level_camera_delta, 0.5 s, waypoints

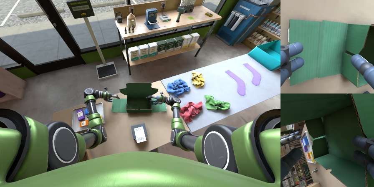R 86 824 402, -84 50 20, 49 87 -11, 73, tips 0 -46 145, 12 44 147, -12 45 147. L -245 826 411, 42 89 17, 90 -43 2, 68, tips 0 44 145, 12 -42 147, -12 -41 146. Base. Head 0 60. Camera 1735, 0 87 50, 100 0 0

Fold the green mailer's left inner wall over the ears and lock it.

R498511499499499502522t500499501i500525496m500519497 L479530509493495499482t500489500i500509500m500508500 B500500500
